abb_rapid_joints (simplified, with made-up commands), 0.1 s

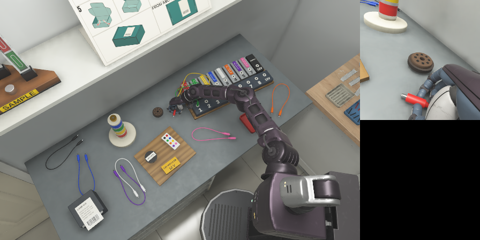R joints 41 65 -64 54 127 -33 -28, 505 -458 -2, 5 37 -93, 99 -15 0, 2, tips 15 27 90, 17 47 91, 5 36 57, -9 33 51, -18 33 46. Torso joints 789. Base. Camera 349 154 1261, 9 -41 -91, -99 -17 -2
MoveAbsJ [40.8,64.7,-63.8,53.6,127.0,-32.7,-28.0], v10, fine, tool0;
g_MoveTo 1.8;
Set_thumb [14.9,27.4,89.7];
Set_index [16.5,47.0,91.4];
Set_middle [5.3,36.5,57.0];
Set_ring [-8.5,33.4,51.3];
Set_little [-17.9,33.4,46.3];
Set_torso [789.0];
Set_base [0.0,0.0,0.0];

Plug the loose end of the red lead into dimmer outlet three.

MoveAbsJ [41.4,65.7,-64.3,55.2,126.3,-32.6,-26.5], v80, fine, tool0;
g_MoveTo 0.0;
Set_thumb [15.2,33.8,87.5];
Set_index [16.6,40.0,88.4];
Set_middle [5.3,36.5,55.9];
Set_ring [-8.5,33.5,49.5];
Set_little [-17.9,33.4,45.0];
